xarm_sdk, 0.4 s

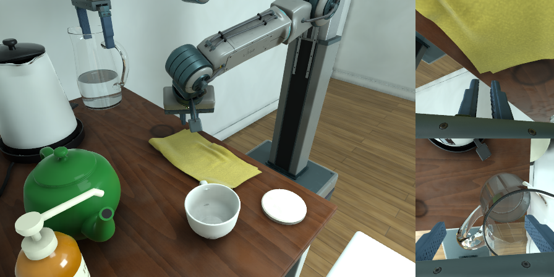R 657 -221 197, 0 0 -100, 0 -100 0, 110. L 575 31 31, -35 -42 -84, 77 -63 0, 16. Camera 982 500 392, -59 -58 -56, -71 71 1
right.set_servo_cartesian([656.8, -220.6, 197.4, 180.0, 0.1, 0.1])
right.set_gripper_position(850)
left.set_servo_cartesian([574.7, 31.1, 30.8, -179.9, 33.2, 50.8])
left.set_gripper_position(124)

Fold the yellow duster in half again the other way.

right.set_servo_cartesian([656.8, -220.3, 197.5, 180.0, 0.0, 0.1])
left.set_servo_cartesian([576.7, 31.7, 13.9, -180.4, 33.1, 52.5])
